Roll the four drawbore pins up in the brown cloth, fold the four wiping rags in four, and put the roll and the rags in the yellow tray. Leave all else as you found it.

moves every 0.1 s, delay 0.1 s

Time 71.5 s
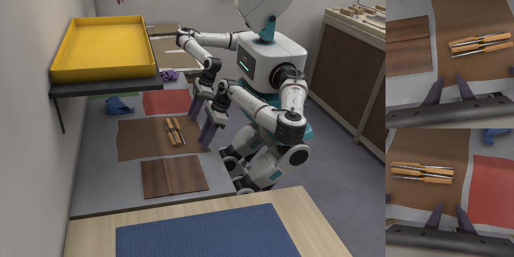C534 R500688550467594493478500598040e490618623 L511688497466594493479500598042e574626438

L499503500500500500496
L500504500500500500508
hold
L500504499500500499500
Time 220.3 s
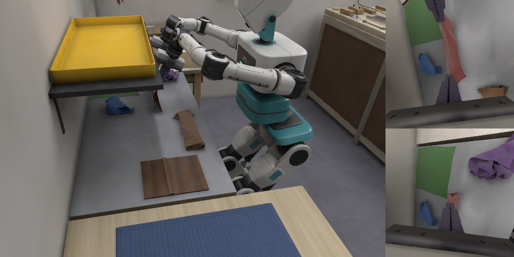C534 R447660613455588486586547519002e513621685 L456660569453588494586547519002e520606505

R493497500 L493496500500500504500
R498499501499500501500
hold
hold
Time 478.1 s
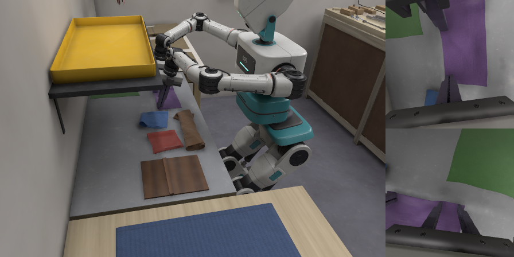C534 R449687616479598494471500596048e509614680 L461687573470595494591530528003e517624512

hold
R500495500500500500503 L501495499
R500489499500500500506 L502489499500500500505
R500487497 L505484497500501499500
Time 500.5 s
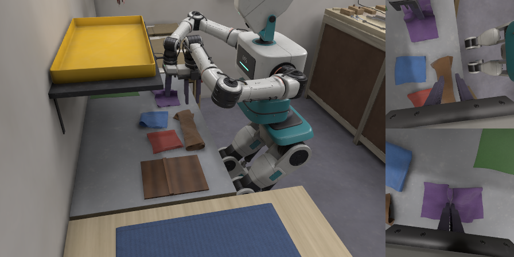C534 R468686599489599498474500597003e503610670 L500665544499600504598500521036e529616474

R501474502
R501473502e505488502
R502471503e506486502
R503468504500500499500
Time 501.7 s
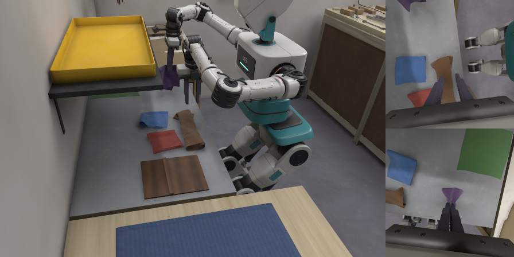C534 R471655611489599502476495597003e510600676 L500665544499600504598500521036e529616474

R499494534505502501500
R498495536505501501500
R498497530504501501500
R499499521503501501500
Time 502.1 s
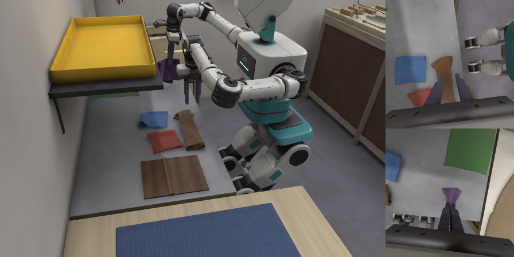C534 R470652625487599509478488597003e515600682 L500665544499600504598500521036e529616474

R500499511
hold
R500500500
hold
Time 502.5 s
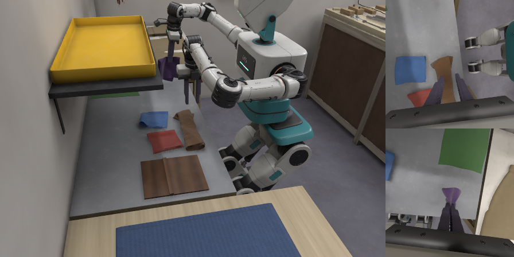C534 R470652629487599511479486597003e518602684 L500665544499600504598500521036e529616474

hold
hold
hold
hold
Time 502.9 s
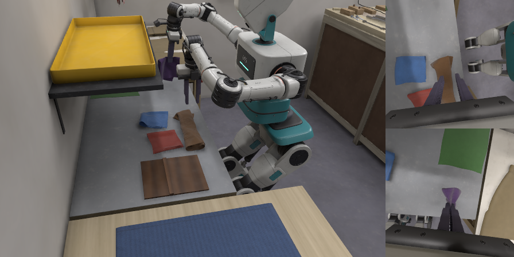C534 R470652629487598511479486597003e517602684 L500665544499600504598500521036e529616474

hold
hold
hold
hold
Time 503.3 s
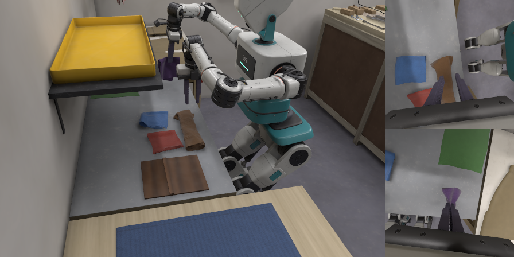C534 R470652629487598511479486597003e517602684 L500665544499600504598500521036e529616474

hold
hold
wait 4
R499499510503500500500
R498499520505500501500
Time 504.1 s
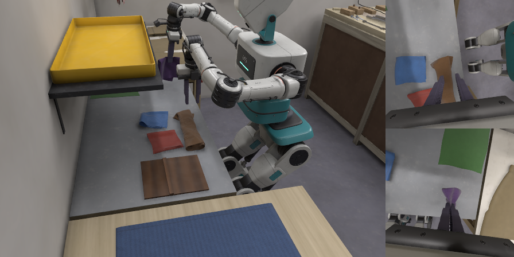C534 R470652629487598511479486597003e517602684 L500665544499600504598500521036e529616474

R498499530508500502500
R498499536510500502500
R497499538511500502500e510503509
R497499537511500502500e510502508
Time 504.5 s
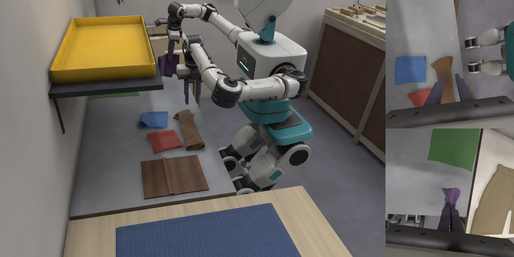C534 R469651641484596522479475595003e520604688 L500665544499600504598500521036e529616474

R497499534511500502500
R498499533511500502500e509501507
R497502534510500503500e511501508
R497504534510500503500
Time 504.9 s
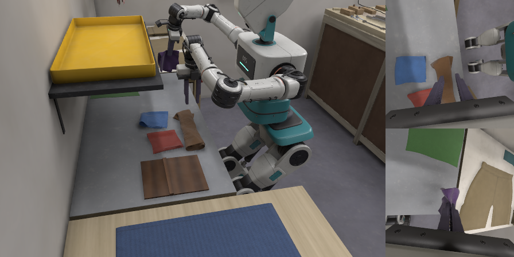C534 R468651655482592535480462590003e524605691 L500665544499600504598500521036e529616474

R498508529510500502500
R499510521509500502500
R500513510506500501500
R500516500504501501500
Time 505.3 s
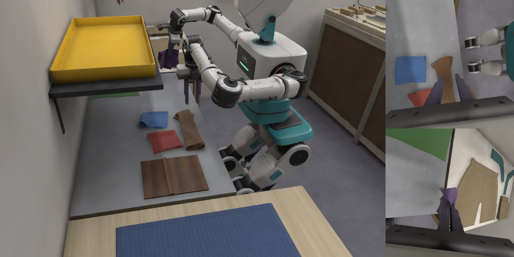C534 R467654669478584549482447583003e528608694 L500665544499600504598500521036e529616474

R501517493
R502516490502500500500
R503515488503500500500
R503514486503500501500
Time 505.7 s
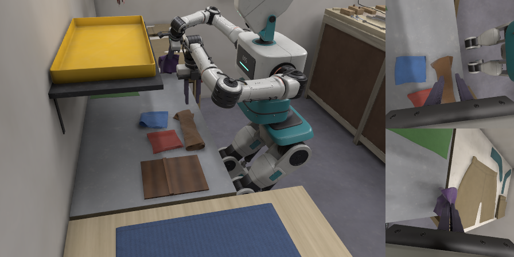C534 R468661667478582553483443580003e526609693 L500665544499600504598500521036e529616474

R503512485502499501500
R503512485502499500500
R503513485503500500500e486493486
R503514485503500501500
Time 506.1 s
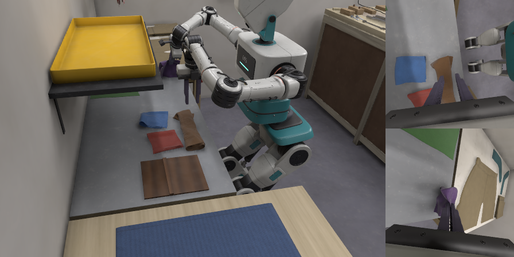C534 R469667661477579556483440578003e520608689 L500665544499600504598500521036e529616474

R503512486503500501500
R503513486503500501500
R503514486503500500500
R503514486503500500500
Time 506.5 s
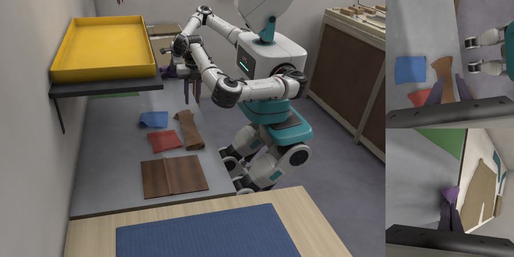C534 R470673655476576561484435574003e514606682 L500665544499600504598500521036e529616474

R503513486503500501500
R503513486502500501500
R503513487502500500500
R503513487502500500500
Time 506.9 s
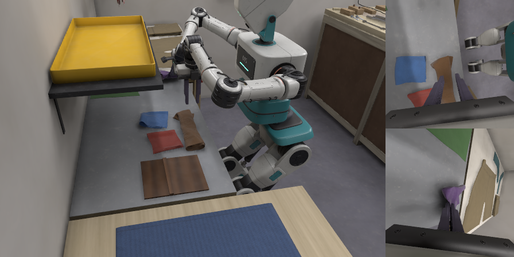C534 R472679649475573564485432571003e507606674 L500665544499600504598500521036e529616474

R503512487502500501500
R503511487502500501500
R502509490502500500500
R501506494
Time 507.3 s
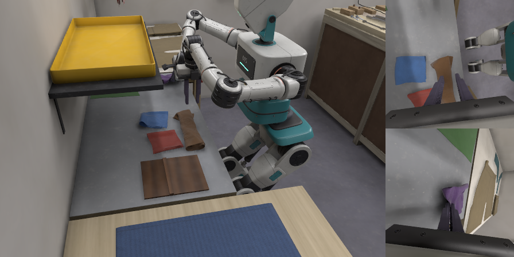C534 R473684644475570566485429569003e501608667 L500665544499600504598500521036e529616474

R501503497
hold
hold
hold
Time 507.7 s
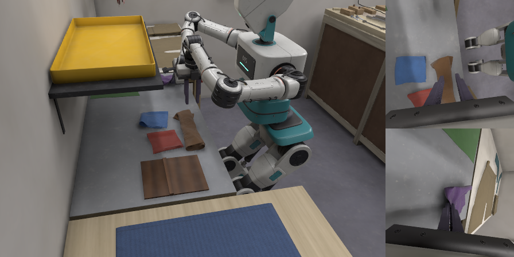C534 R473686641475569567485428568003e500609664 L500665544499600504598500521036e529616474

R499499502500500500506
R499498503501500500511
R499498503
R499499502500500500517
R500499502
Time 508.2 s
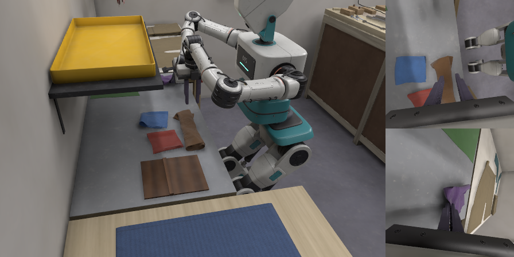C534 R473685642475569568485428568005e500609665 L500665544499600504598500521036e529616474

R500498499
R502498492
R504499484e493493482
R505500477e491489473
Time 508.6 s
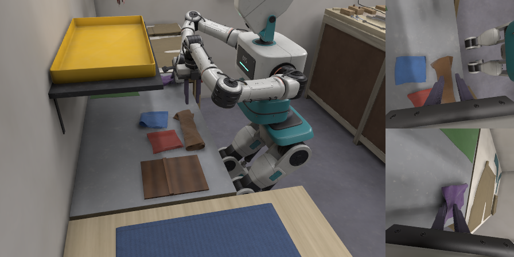C534 R473685641475569568485428568020e500609664 L500665544499600504598500521036e529616474

R505498474e492485470
R504496480498500500500e497487482
R502491488496500500500
R500481494493499499500
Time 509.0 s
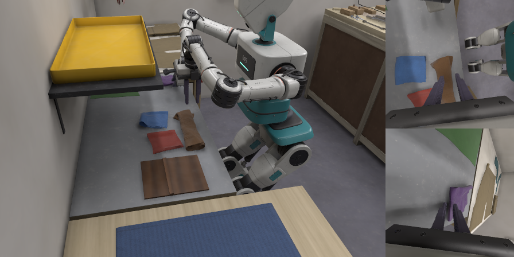C534 R475683631474570567485429568020e497603653 L500665544499600504598500521036e529616474

R498472496491499499500
R497475497489499498500
R497482499488499498500
R496489505487500499500
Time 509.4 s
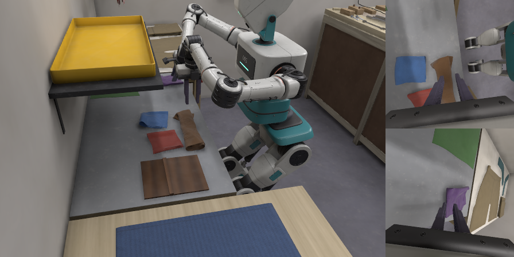C534 R475674629475578557483439577020e502598662 L500665544499600504598500521036e529616474

R494493511486500499500
R492495519485500498500
R491495526485499498500
R490496532485499498500
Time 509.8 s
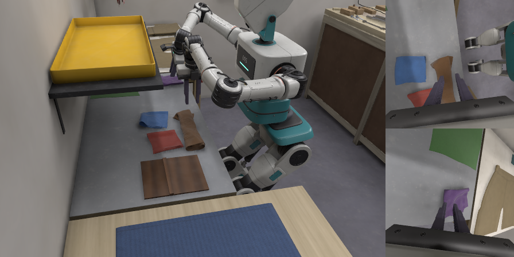C534 R472670634477589539481457588020e512601678 L500665544499600504598500521036e529616474

R489497537486500498500
R488499542486500499500
R488500542486499499500
R493499527492499499500
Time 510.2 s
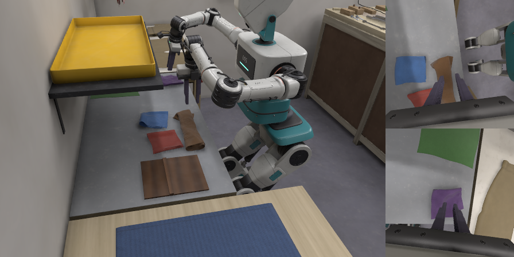C534 R467669649480596517480479596020e529613696 L500665544499600504598500521036e529616474

R498500509498500500500
hold
R500500500
R500500500501501500503
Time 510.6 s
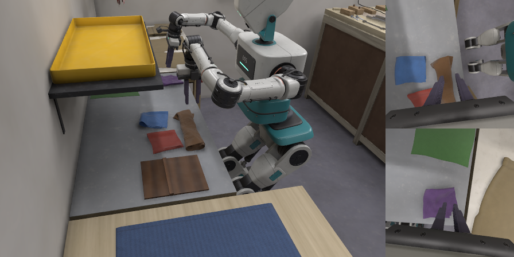C534 R466669656480598509479487597020e534617700 L500665544499600504598500521036e529616474

R500500501500504500500
R501500502499509500505
R502501503498514500500
R502501503498517500500
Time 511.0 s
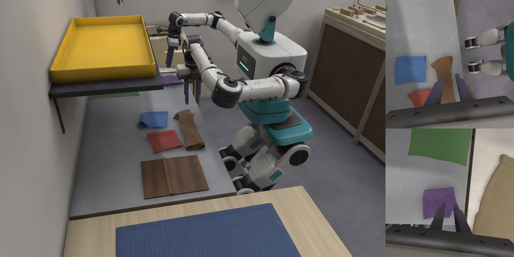C534 R466669657481598510486487598025e534617699 L500665544499600504598500521036e529616474

R502501504498518500500
R502501505498518500504
R502502505498518500500
R502502504498518500500
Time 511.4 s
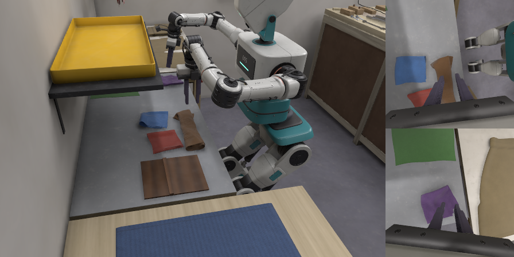C534 R467669659484598512512490599029e534617699 L500665544499600504598500521036e529616474

R503502504498518500500
R503503504498518500504
R503503504497518500500
R502503504497518500500
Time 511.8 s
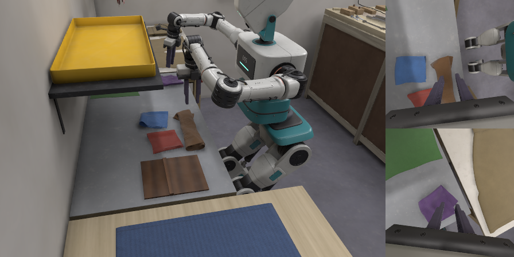C534 R468670660486598513536493593033e533617699 L500665544499600504598500521036e529616474

R502503504498518500500
R503503503498518500504
R503503503498518500500
R503503503498518500500
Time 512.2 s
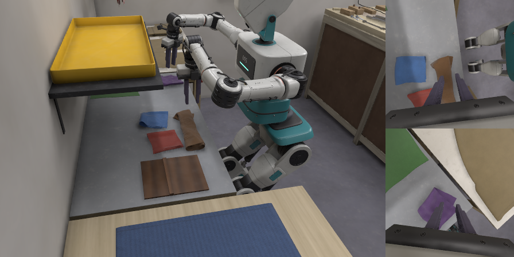C534 R469672662490599512563496578037e534618700 L500665544499600504598500521036e529616474

R503503503497518500500e503498501
R503503503497518500504
R502503503498518500500
R502505503498518499500
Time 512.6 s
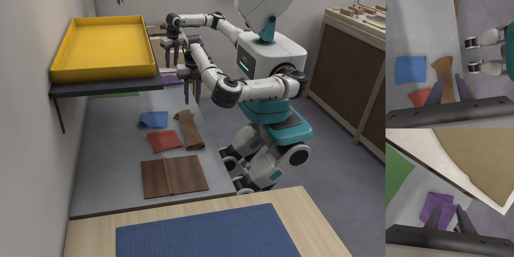C534 R470673664493599511582499558041e535618700 L500665544499600504598500521036e529616474

R503504503498518500500
R503504503498518500503
R503505502498518500500
R502505502497518500500
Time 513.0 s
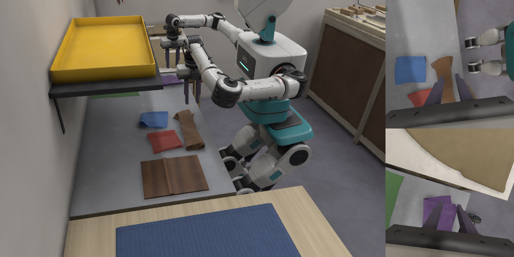C534 R471675665497600509594500533044e535619700 L500665544499600504598500521036e529616474

R502505502497518500500
R503506503498519500503
R503506503498518500500
R503506502498518500500
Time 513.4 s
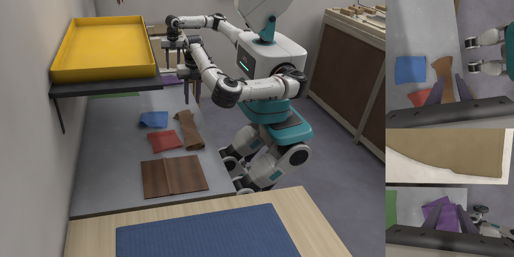C534 R472677666499600506600501505047e537620701 L500665544499600504598500521036e529616474

R503506502498518500500
R503507502498518500504
R503507502498518500500
R502507501498517500500
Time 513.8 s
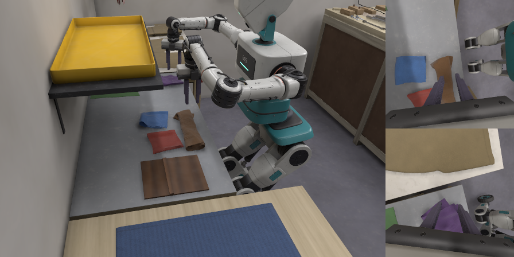C534 R474680667500600503598501481051e538622702 L500665544499600504598500521036e529616474

R502505501498514500500
R502504501499510500500
hold
hold
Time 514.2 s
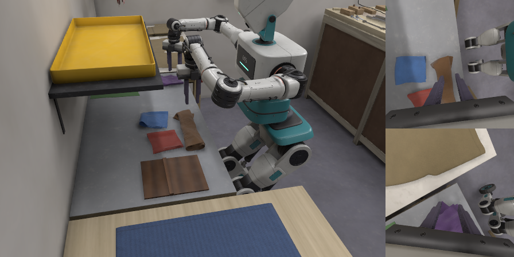C534 R475682667501600500590500457051e540623703 L500665544499600504598500521036e529616474

hold
R499506500
R499512500
R500514501
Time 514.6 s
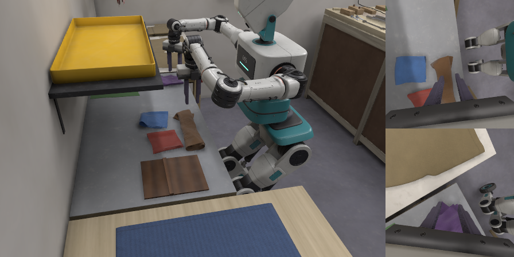C534 R475683667500600500590500456051e540623703 L500665544499600504598500521036e529616474

R501512501
R500509500
R500506500
R500503500
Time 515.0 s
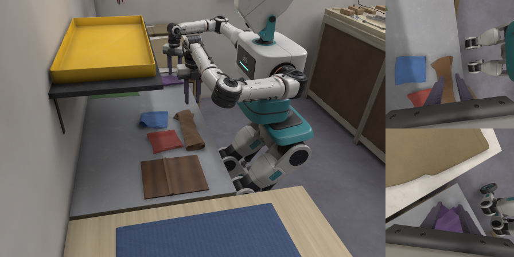C534 R475689668501600501590500456051e540624703 L500665544499600504598500521036e529616474

hold
R500502500500501500495
hold
hold
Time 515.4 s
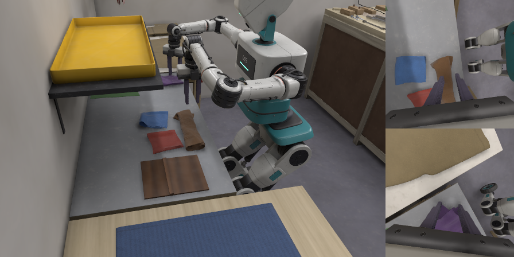C534 R475689668501600500590500456051e540624703 L500665544499600504598500521036e529616474

hold
R500502500500500501496
hold
R500502500500500500495
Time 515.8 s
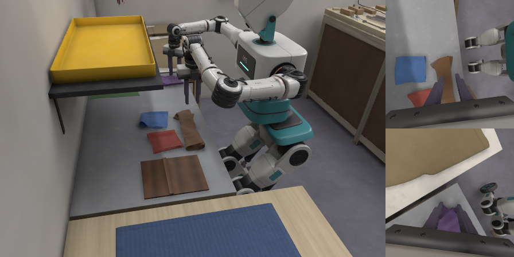C534 R475689667500600500590500456043e541624703 L500665544499600504598500521036e529616474

R501502500
R502502500500500500496
R502502499
R502502499500500500496
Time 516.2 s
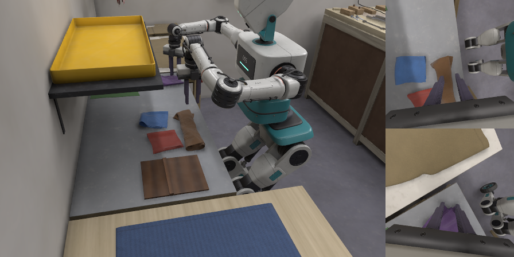C534 R475689667500600500590500456034e541624703 L500665544499600504598500521036e529616474

R503502499
R503502499501500500496
R504502499
R503502499500500500496
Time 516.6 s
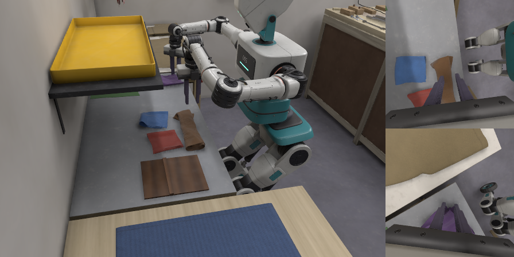C534 R476689667500600500590500456026e542624703 L500665544499600504598500521036e529616474

R504502499
R504502499500500499496
R505502499
R504502499
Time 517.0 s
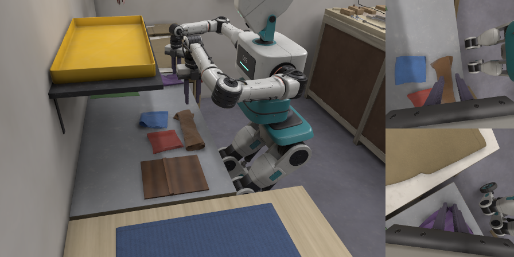C534 R477689666500600500590500456018e542625704 L500665544499600504598500521036e529616474

R503502499
hold
hold
R501496500500500500503
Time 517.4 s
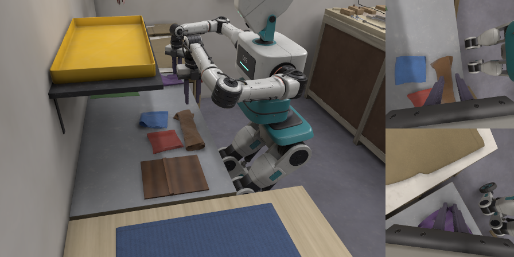C534 R478689666500600500590500456018e543625704 L500665544499600504598500521036e529616474

R501490501500500500506
R499484501501498500500
R497481500502495501511
R495481497503489502500
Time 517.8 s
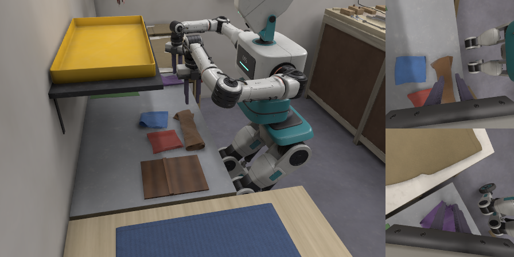C534 R478684666500600501591501458029e543625704 L500665544499600504598500521036e529616474

R493482495503484503504
R491483492504482503500
R489483490505482503505e489488494
R488484488505482503500
